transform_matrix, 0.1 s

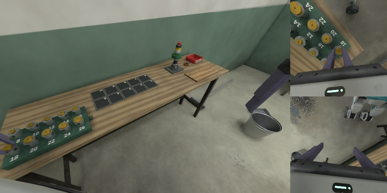R 400 -299 325, 0 0 -100, 0 100 0, 128. L 200 623 86, 0 0 -100, -99 -15 0, 28. Base. Camera 150 17 549, 70 15 -70, 21 -98 0
right matrix: -1.000 0.001 0.001 0.400 0.001 1.000 0.001 -0.299 -0.001 0.001 -1.000 0.325; gripper: 0.128
left matrix: 0.154 -0.988 -0.003 0.200 -0.988 -0.154 -0.001 0.623 0.001 0.003 -1.000 0.086; gripper: 0.028
base: 0.000 0.000 0.000

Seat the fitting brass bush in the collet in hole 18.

left matrix: 0.154 -0.988 -0.002 0.200 -0.988 -0.154 -0.002 0.623 0.002 0.002 -1.000 0.084; gripper: 0.000
